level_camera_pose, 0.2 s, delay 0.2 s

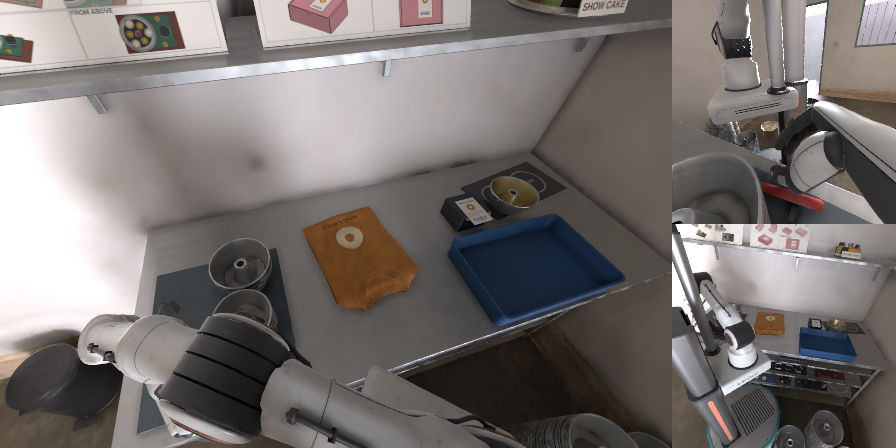R -195 705 105, 64 75 17, 44 -17 -88, 28, tips 22 42 176, 34 91 178, 9 91 178, -14 57 94, -30 56 85. Base. Head 26 50. Camera 1645, 0 77 64, 100 0 0
R451676276564575517544483412028t500500500i500500500m500500500r500500500l500500500 B500500500 E500500

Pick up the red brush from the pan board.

R449679280563575518546483413028r500500499l501500499
